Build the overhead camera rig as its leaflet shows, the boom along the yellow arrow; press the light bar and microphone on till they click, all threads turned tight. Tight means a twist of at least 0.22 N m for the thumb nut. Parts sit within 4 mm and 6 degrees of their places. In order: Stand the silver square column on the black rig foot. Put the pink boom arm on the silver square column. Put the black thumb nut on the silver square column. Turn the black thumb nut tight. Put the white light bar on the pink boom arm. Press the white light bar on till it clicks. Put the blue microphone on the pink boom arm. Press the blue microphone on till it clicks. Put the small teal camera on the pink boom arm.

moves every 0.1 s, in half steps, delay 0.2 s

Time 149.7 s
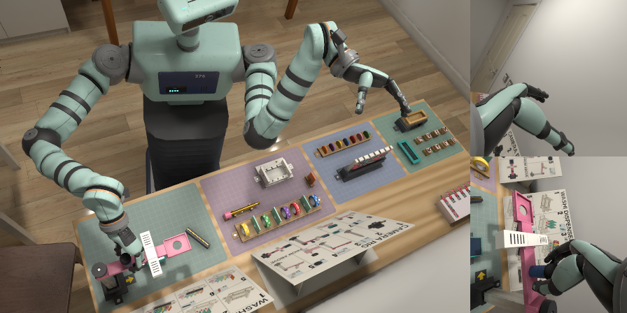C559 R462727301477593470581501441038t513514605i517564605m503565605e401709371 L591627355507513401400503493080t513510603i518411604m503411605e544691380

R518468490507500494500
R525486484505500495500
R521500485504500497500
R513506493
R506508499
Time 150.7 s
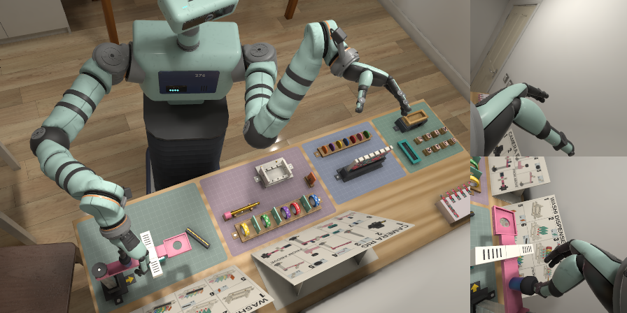C559 R467720298481595477581501441041t509511605i517564605m503565605e408705367 L592627356507512401400503493080t513510603i518411604m503411605e544691380

Rt507505500
R495512495t509505500
R495498495t510505500
R497484496t511505501
R498474500
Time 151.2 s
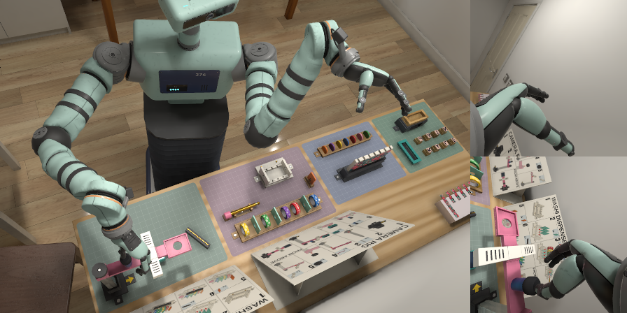C559 R468720298481596478581502441039t509513604i517564605m503565605e409705367 L592627356507512401400503493080t513510603i518411604m503411605e544692380

R499474506498500498500t503503500
R502482508t497498500
Rt495497500
hold
hold
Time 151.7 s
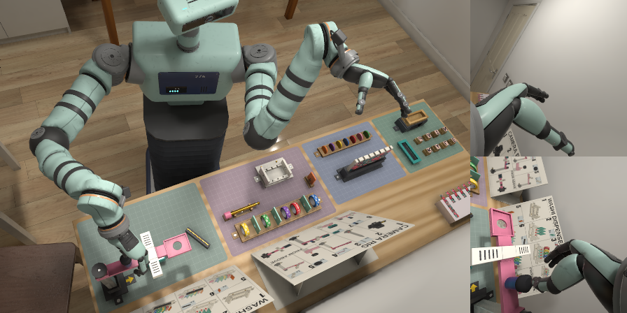C559 R467716297482596477581501441036t516516604i517564605m503565605e409702367 L592627356507512401400503493080t513510603i518411604m503411605e544691380

hold
R501488516498496500500t499497500i500502500m500502500
R503482532496490501500t499492500i500508500m500508500
R504492548496482501500t499487500i500513500m500513500
R506506560496474499500t500483500i500516500m500517500
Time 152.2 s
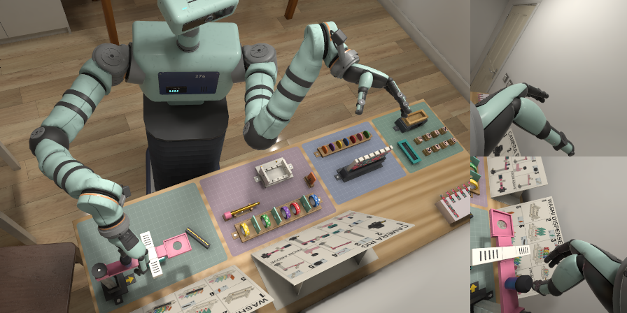C559 R467715299482595476582501443040t513513605i517565605m503566605e406702368 L592627355507513401400503493080t513510603i518411604m503411605e544691380

R506518570494470499500i500512500
R508528578494468501500e461540520
R508534576494466501500
R508538568494466501500t500499500
R506546556496466499500
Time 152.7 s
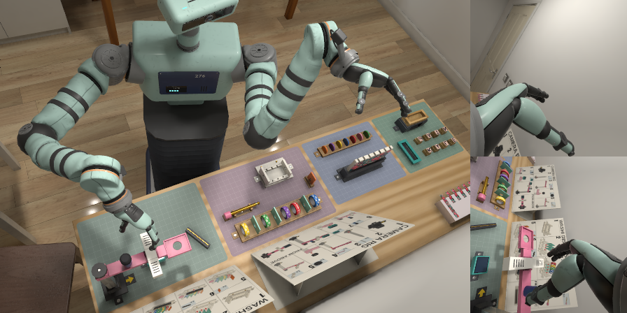C559 R470719316490593466594498466076t513495605i517584606m503584606e395710373 L591627355507513401400503493080t513510603i518411604m503411605e544691380

R503556544496466499500
R502564530494466501500
R502570518494466501500
R500578508494466501500
R498580500492466500500
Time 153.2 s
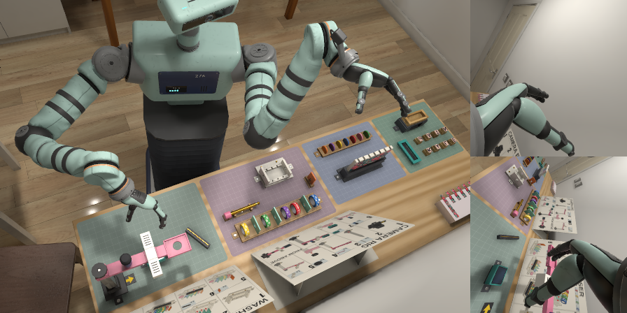C559 R471735328501591458600497498077t513494605i517584606m503584606e390724380 L591627355507513401400503493080t513510603i518411604m503411605e544691380

R497582496492466500500e512566520
R497582496492468502500
R499580496492470502500
R500574492494474501500
R504562489496482501500
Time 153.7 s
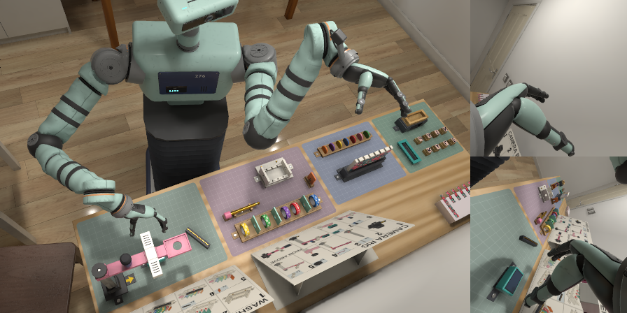C559 R471758327515588455596499529077t513494605i517584606m503584606e392740385 L591627355507513401400503493080t513510603i518411604m503411605e544691380

R506546489496488501500
R505524493
R502504500
hold
hold
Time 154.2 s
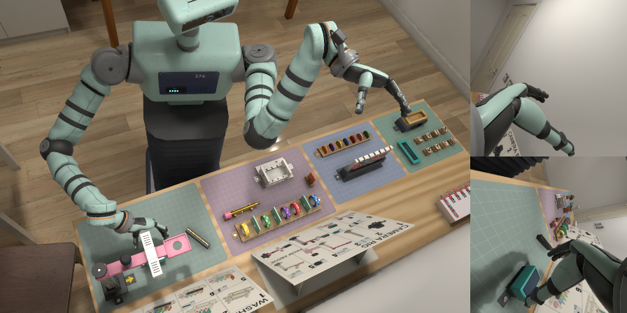C559 R472771324521587455591500542077t513494605i517584606m503584606e396745386 L591627355507513401400503493080t513510603i518411604m503411605e544691380

R506514491
R512532479
R513538475
R513538475
R512530479
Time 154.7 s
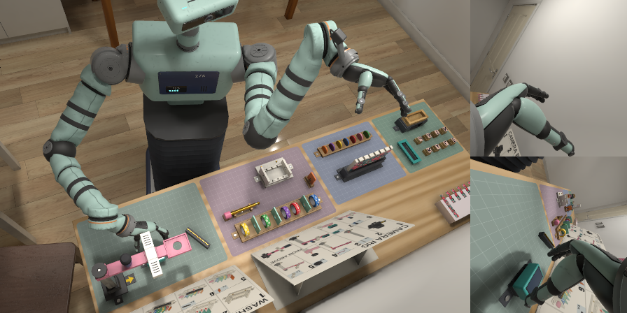C559 R473776321521587455591500542077t513494605i517584606m503584606e400747385 L591627355507513401400503493080t513510603i518411604m503411605e544691380

R509520486498500500500
R505508493
R502500500
hold
hold
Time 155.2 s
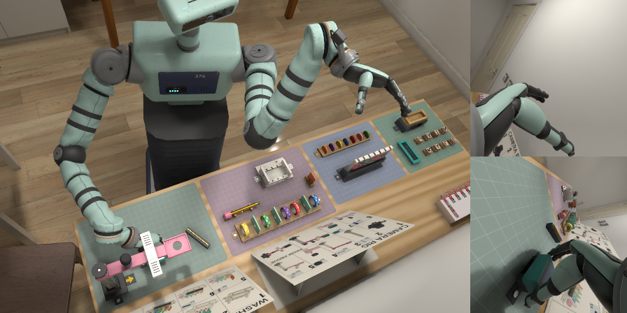C559 R475783316521586454591500542077t513494605i517584606m503584606e405749384 L591627355507513401400503493080t513510603i518411604m503411605e544691380

Rt500505500i500496500m501496500
hold
Ri500496500m500496500
Rt500503500i500497500m500495500
Rt500504500i500496500
Rt500504500m500495500
Rt500504500i500497500m500495500
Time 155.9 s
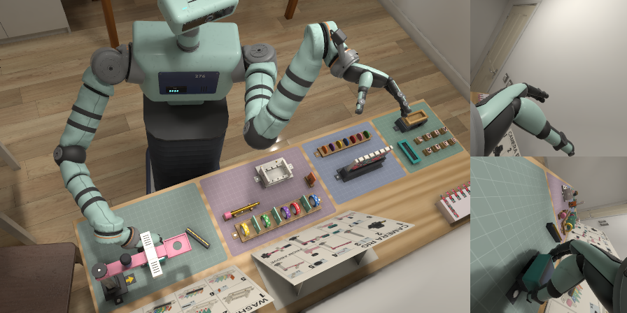C559 R475783316521586454591500542066t513500605i517578606m503578605e405749384 L591627355507513401400503493080t513510603i518411604m503411605e544691380

Rt500504500i500497500m500495500
Rt500504500i500496500m500495500
Rt500499500m500498500
Ri501496500m500500499
Rt500501500i500501500
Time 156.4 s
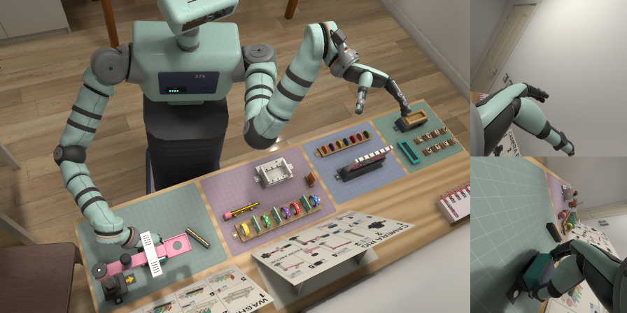C559 R475783316521586454591500542056t513504605i517573606m504572606e405749384 L591627355507513401400503493080t513510603i518411604m503411605e544691380

Rt500510500i500497500m500497500
Rt501518499i500493500m500494500
Rt501520498i500488499m500492499
Ri500488499
Rt500519498i500486499m500491499
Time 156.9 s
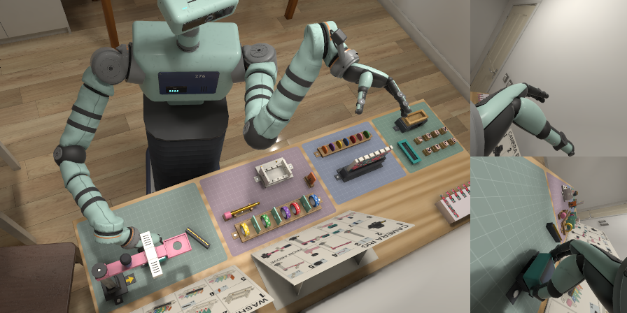C559 R475783316521586454591500542053t513506605i518571606m503572605e405749384 L592627355507513401400503493080t513510603i518411604m503411605e544691380

hold
hold
Ri499487499
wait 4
R498488502
R499470504
R490454510
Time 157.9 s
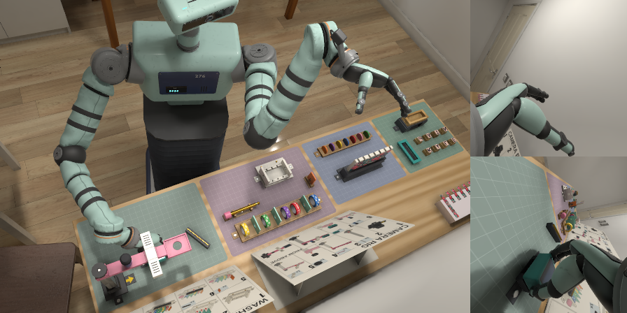C559 R475783316521586454591500542053t513506605i517571606m503571605e405749384 L591627355507513401400503493080t513510603i518411604m503411605e544691380

R475446519
R458450533
R438462546
R438454546
R454430534
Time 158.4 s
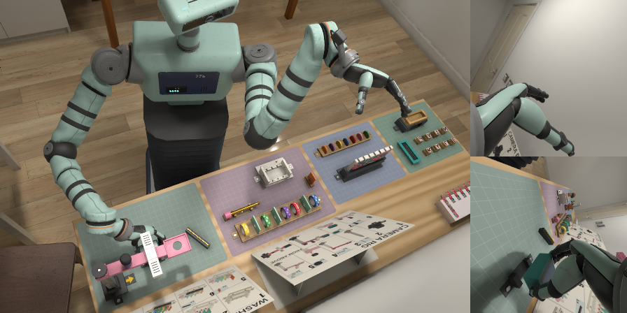C559 R468771322521586454591500542053t513506605i517571606m503571605e393744387 L592627355507513401400503493080t513510603i518411604m503411605e544691380

R473410520
R490402510500500502500
R499398504
R502396502
R502396502
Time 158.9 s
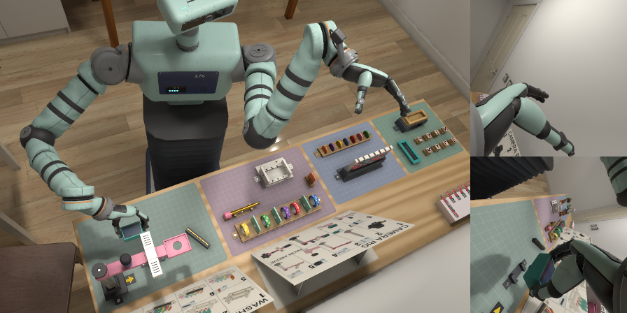C559 R459750328520586454591501541053t513506605i517571606m503571605e384731387 L591627355507512401400503493080t513510603i518411604m503411605e544691380

R502396502e509448476
R514400497
R537410490
R559432481500502500500
R579462475
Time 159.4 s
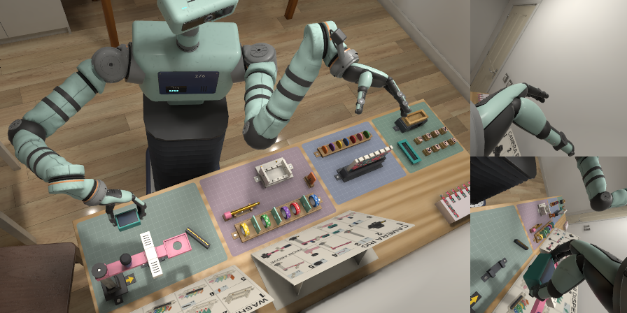C559 R461723327520586454591501541053t513506605i517571606m503571605e388715379 L591627355507512401400503493080t513510603i518411604m503411605e544691380

R590488471
R594504470
R586518474
R573526479
R552532485
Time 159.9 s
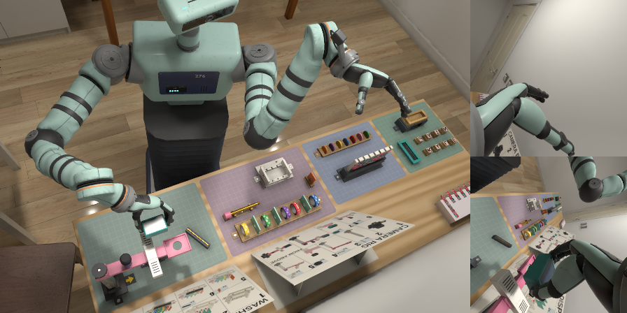C559 R483718319519587455591501541053t513506605i517571606m503571605e408712368 L592627355507513401400503493080t513510603i518411604m503411605e544691380

R529536492
R512528498
R502512502
hold
hold
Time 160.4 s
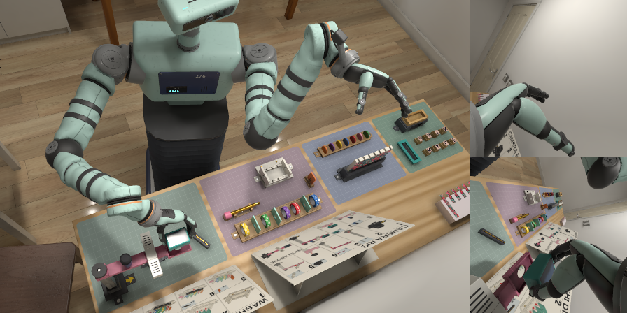C559 R493726315519587454591501541053t513506605i517571606m503571605e414716367 L592627355507513401400503493080t513510603i518411604m503411605e544691380

hold
R500498502
R500502500500500502500
R500506500
R502506500
R502506500498502502500
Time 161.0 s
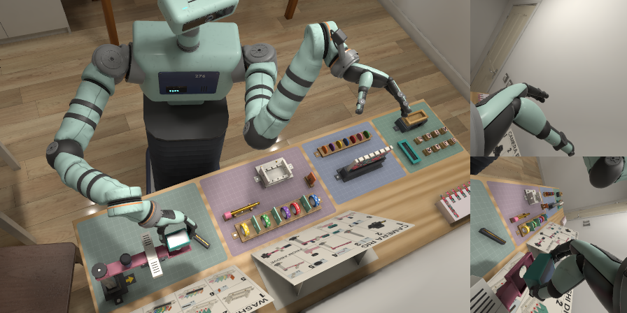C559 R493727315519587454591502541053t513506605i517571606m503571605e414717367 L592627355507513401400503493080t513510603i518411604m503411605e544691380

R500506500
R500506502t499520498i500488499m500491498
R500506500
R500506500500500502500
R500506502
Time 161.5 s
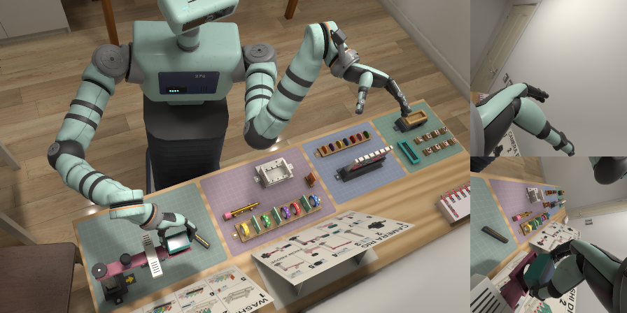C559 R493730314518587453592503540053t513506605i517571606m503571605e415718367 L592627355507513401400503493080t513510603i518411604m503411605e544691380

R501506504500500500500
R501506504
R500506502
R498506502
R498506502
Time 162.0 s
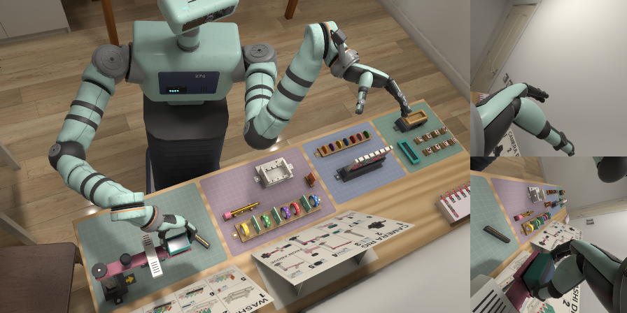C559 R493733314517587454592503540053t512506605i517571606m503571605e415719367 L592627355507513401400503493080t513510603i518411604m503411605e544691380

R500506502
R499506504
R496504509
R494502509
R492502510
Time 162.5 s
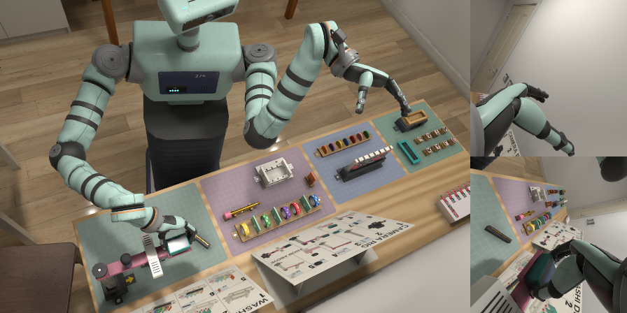C559 R493735314517587454592503540053t512506605i517571605m503571605e414720368 L592627356507512401400503493080t513510603i518411604m503411605e544691380

R490502510
R490502512t503520498
R490502510
R491502508
hold
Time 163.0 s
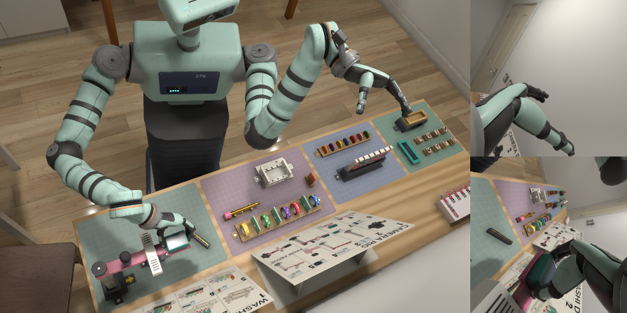C559 R492735316518587453592503540053t510506604i517571605m502571605e411721368 L592627355507513401400503493080t513510603i518411604m503411605e544691380

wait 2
R495502503
R495502503498502502500
R496502501496502503500
R496502501496502503500t505520498i501487499
R496502501496502503500
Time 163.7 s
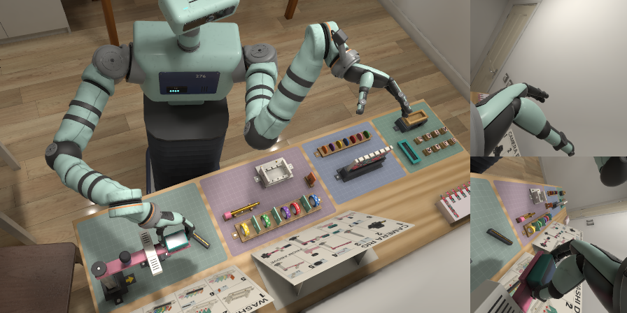C559 R492734317517586453592503539053t510506604i516571605m502572605e411721368 L592627355507513401400503493080t513510603i518411604m503411605e544691380

R496502501496502503500
R496502501497504505500
R496502499497504505500
R496502499496504503500
R496502499496504503500
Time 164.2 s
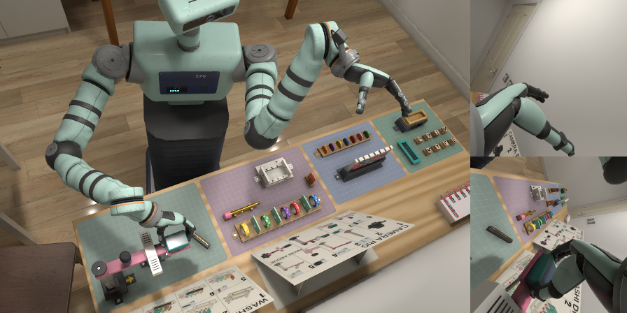C559 R492734316515585450593505538053t511506605i517571605m503572605e411721368 L592627355507512401400503493080t513510603i518411604m503411605e544691380

R496502499496504503500
R496502499496504503500
R496504499497504505500
R495508497497504505500
R495508495
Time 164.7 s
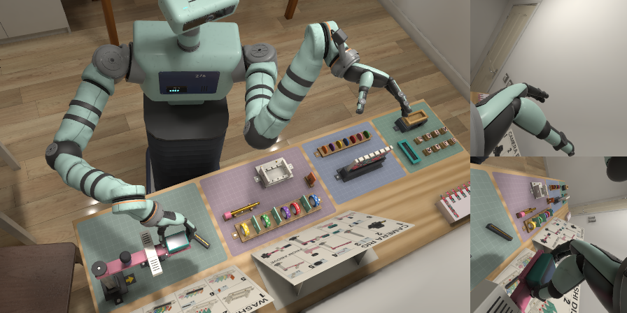C559 R492734316515584448593506536053t511506605i517571605m503572605e411721368 L592627356507512401400503493080t513510603i518411604m503411605e544691380

R492508493t505520498
R492508491
R492508489
hold
hold
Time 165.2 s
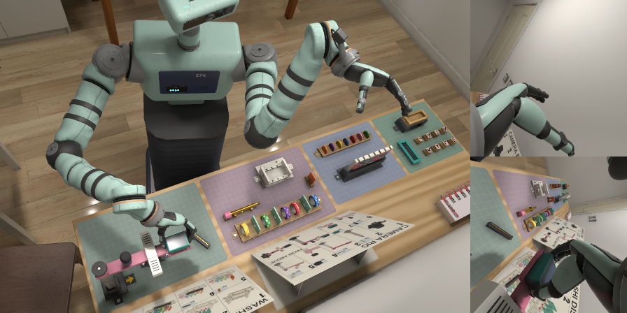C559 R492735315514584447593506536053t512507605i517572605m503572604e412721368 L592627356507512401400503493080t513510603i518411604m503411605e544691380

R496498499500500500500
hold
hold
R496500501
hold
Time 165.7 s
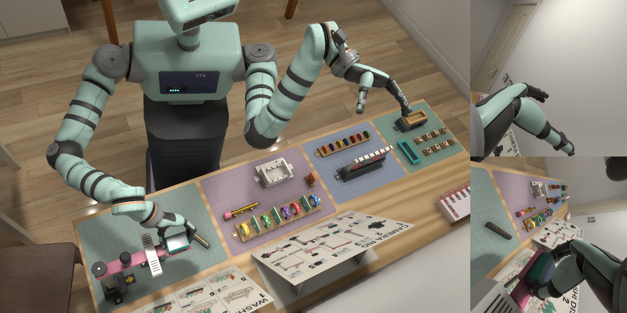C559 R493734314516584448593505536053t513507605i518572605m503572605e412721368 L592627355507513401400503493080t513510603i518411604m503411605e544691380

R498496502500500500500
hold
hold
hold
hold
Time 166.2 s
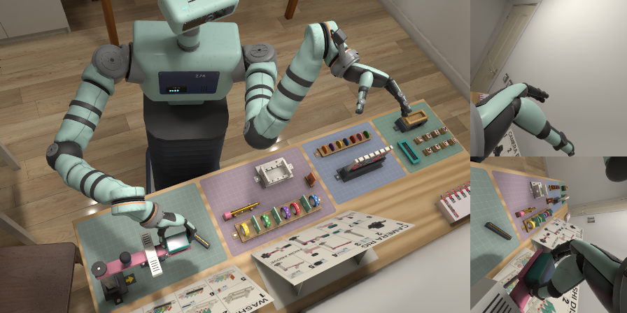C559 R493734315516584448593505537053t514507605i518572605m503572605e412721368 L592627355507513401400503493080t513510603i518411604m503411605e544691380

R498496502500500500500
Rt501519498
hold
hold
Rt501515499i499489500m500492499
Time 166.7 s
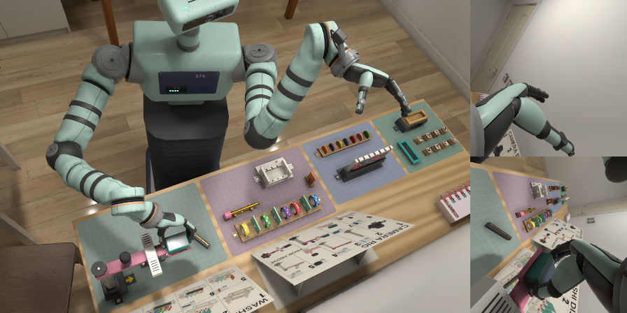C559 R493734315516584448593505537053t514506605i518572605m503572605e412721368 L592627355507513401400503493080t513510603i518411604m503411605e544691380

Rt500506500i500496500m500497500
Rt500499500i500501500m500501500
R500498502i500501500m500501500
Rt500499500i500502500m500502500
Rt500498500i500502500m500502500
Rt500495500i500505500m500505500
Rt500490500i500510500m500510500
Rt499490499i500508500m500510500
Rt499494499i500506499
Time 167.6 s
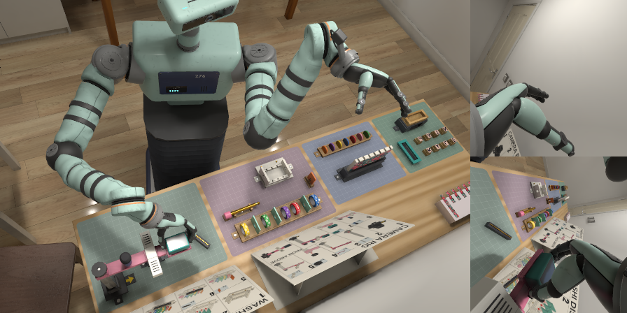C559 R493734315516584448593505537063t514501605i518577605m503577605e412721368 L592627355507513401400503493080t513510603i518411604m503411605e544691380

Ri500502500m500503500
Rt500499500i500502500
hold
hold
hold
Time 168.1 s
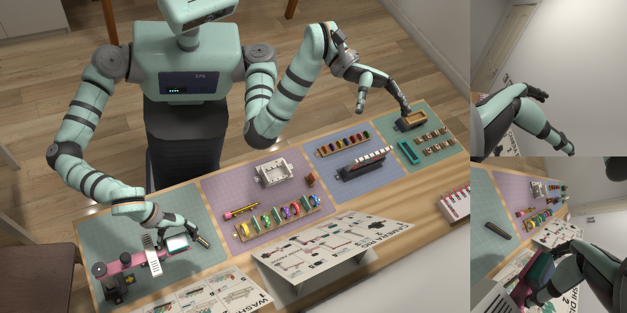C559 R493734315516584448593505537080t513493604i518586605m503586605e412721368 L592627355507513401400503493080t513510603i518411604m503411605e544691380

hold
R499496504
R495484505497504505500
R492470510497506505500
R494456532498502502500
R497444556
R498444578
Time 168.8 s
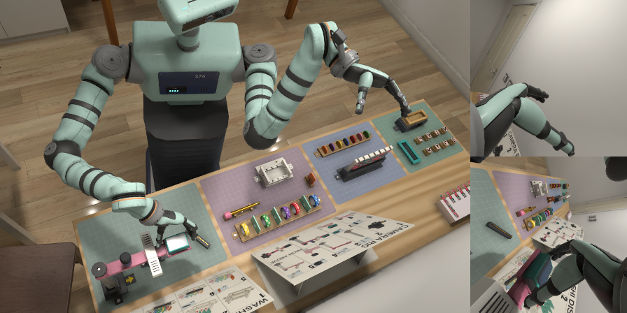C559 R491730316513584447594508534080t513493604i518586605m503586605e410717368 L592627355507513401400503493080t513510603i518411604m503411605e544691380

R499450592
R501460592
R501470584
R502478567
R502482549
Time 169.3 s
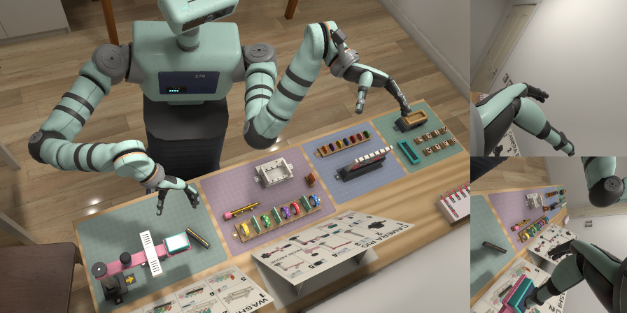C559 R491718338513583446593508534080t513493604i518586605m503586605e402709370 L591627356507512401400503493080t513510603i518411604m503411605e544691380

R502488528
hold
hold
hold
R500504482502500500500t500501500i500498500m500499500
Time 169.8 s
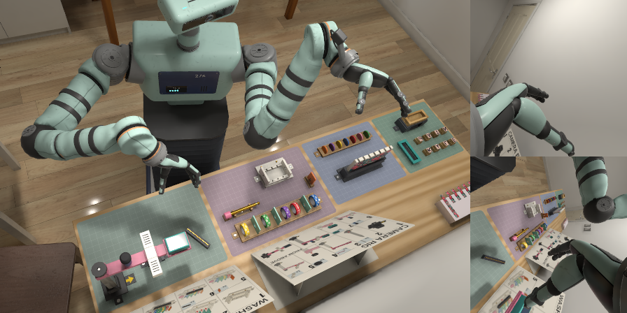C559 R491715346513584446593508535080t513493604i518586605m503586605e401707370 L592627355507513401400503493080t513510603i518411604m503411605e544691380

R503510456504500499500
R505514436506500499500t500501500
R504518422506498499500
R504528411506498499500
R506536409506500499500
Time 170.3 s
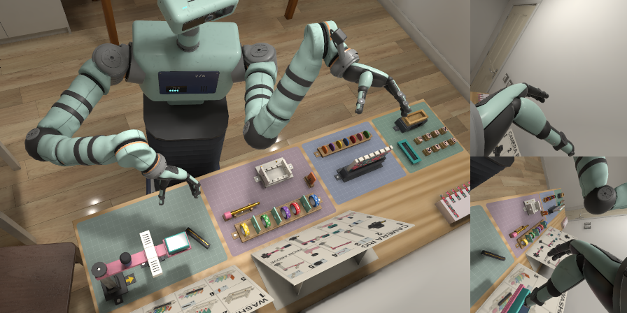C559 R492718335514586450593506536078t513494604i518584605m503585605e405710369 L591627355507513401400503493080t513510603i518411604m503411605e544691380

R503546428504500499500
R502552451502500500500
R501546473
R500536492
R500518500
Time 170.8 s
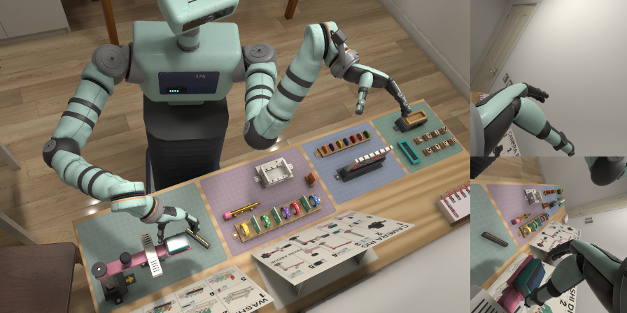C559 R493730316515588455593503537078t513494604i518584605m503585605e414717367 L592627355507513401400503493080t513510603i518411604m503411605e544691380

R500504502
hold
hold
R501496504500500498500t500503500i500497500m500497500
Rt500506500i500495500m500494500
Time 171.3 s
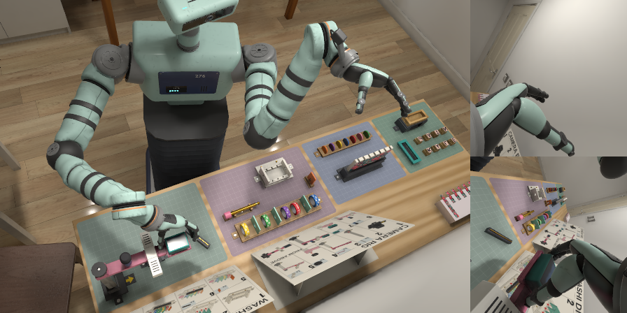C559 R493734315515588455593503537078t513494604i518584605m503585605e414719367 L592627355507513401400503493080t513510603i518411604m503411605e544691380

R500496502500498500500i500495500
Rt500505500i500495500m500495500
R500496502500500500500t500505500i500495500m500495500
Rt500505500i500495500m500495500
Rt500505500i500495500m500495500
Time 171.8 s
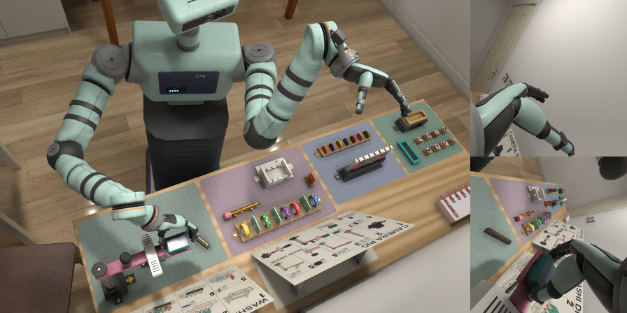C559 R493734315516588455593503537063t513502604i518576605m503577605e414719367 L592627355507513401400503493080t513510603i518411604m503411605e544691380

Rt499500500i500495500m500495500
Ri500495500m500495500
Ri501500500m500495500
Rt500501500i500499500m500500501
Rt501509500i500496500m500499500
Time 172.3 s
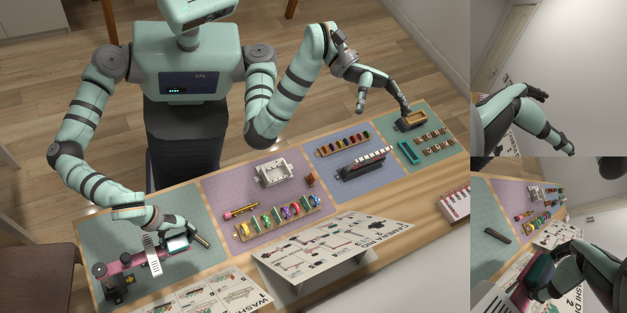C559 R493734315516588455593503537057t512502604i518571605m503571605e414719367 L592627355507513401400503493080t513510603i518411604m503411605e544691380

R499500504t501517499i499490499m500496499
R499504504t501522499i499487499m500493499
R495504507t501520499
R490502510t502521499i500486499m501492499e495512503
R486502509t503521498
R484502510i500485498
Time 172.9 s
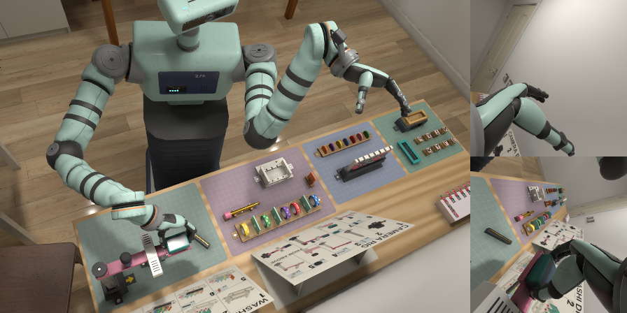C559 R492735316516588455593503537053t511505604i517570605m503571605e412720368 L592627356507512401400503493080t513510603i518411604m503411605e544691380

hold
hold
Rt506519498m500490498
hold
R496496503500500500500
hold
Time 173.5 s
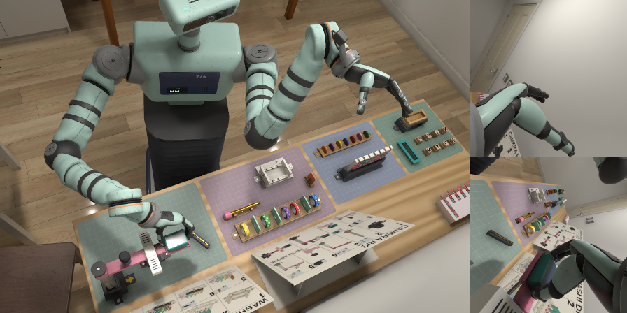C559 R491735317516588455593502538053t510506604i516571605m502572605e411721368 L592627355507513401400503493080t513510603i518411604m503411605e544691380

hold
hold
hold
R498496502500500500500
hold
hold
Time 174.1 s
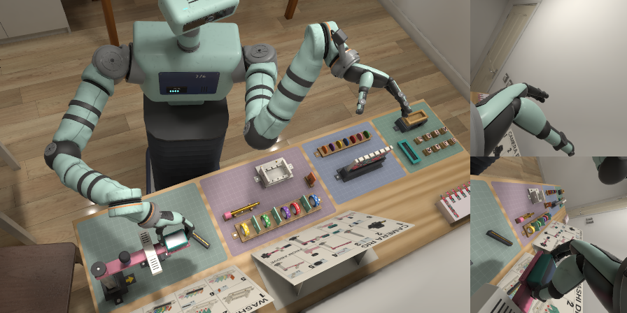C559 R491734317517588455593502538053t511506604i517571605m503572605e411720368 L592627355507513401400503493080t513510603i518411604m503411605e543691380

hold
hold
R498496502500500500500
hold
hold
hold
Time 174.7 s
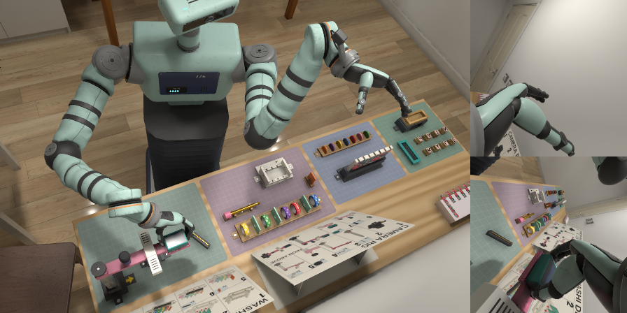C559 R492734317517588455592502539053t511505604i517570605m503571605e411720368 L592627355507513401400503493080t513510603i518411604m503411605e544691380

Rt504513500i500490500m500494500
Rt501503500i500498500m500499500
Rt500499500i500501500m500501500
Rt500499500i500501500m500501500
Rt500498500i500502500m500502500
Rt500498500i500502500m500502500
Rt501494500i500508500m500507500
Rt501489500i500515500m500512500
Rt501492500i500511500m501510500
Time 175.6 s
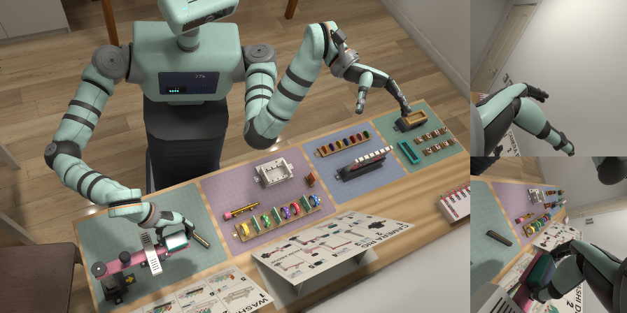C559 R491734317517588455592502538060t511502604i517574605m503575605e411720368 L592627355507512401400503493080t513510603i518411604m503411605e544691380

hold
Ri500499501
Rt501500500
hold
hold
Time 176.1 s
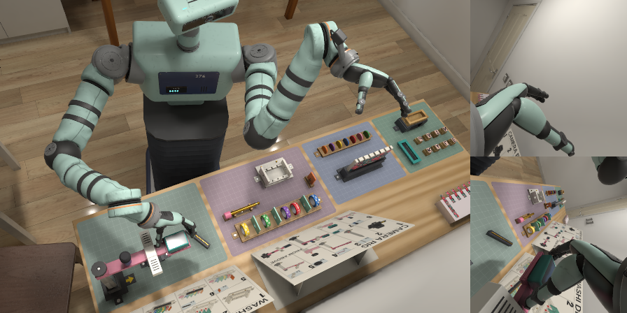C559 R491734317517588455592502538080t513493604i517586605m504586605e411720368 L592627355507513401400503493080t513510603i518411604m503411605e544691380

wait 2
R499492506
R494478511500502502500
R490460520
R493446542
R497440564
R499446584
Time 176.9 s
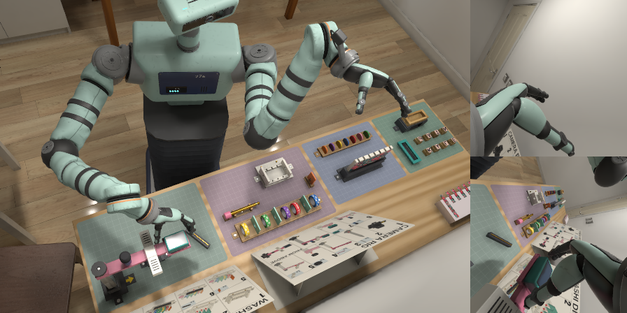C559 R490728320516588455593502537080t513493604i517585605m504586605e408716368 L592627355507513401400503493080t513510603i518411604m503411605e544691380

R501454594
R500462590
R502472577
R502480561
R501484545
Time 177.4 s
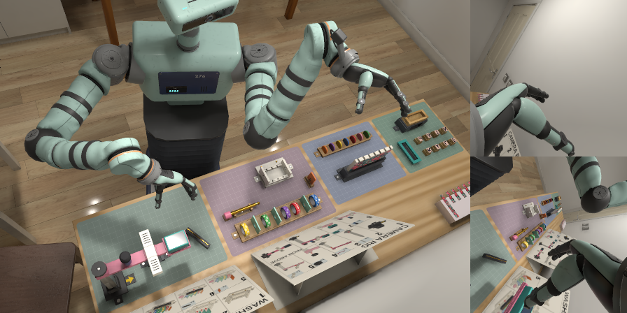C559 R490716342516588454593503537080t513493604i517585605m504586605e400708371 L591627356507512401400503493080t513510603i518411604m503411605e544691380

R501490522
hold
R500498502500500500500
hold
hold
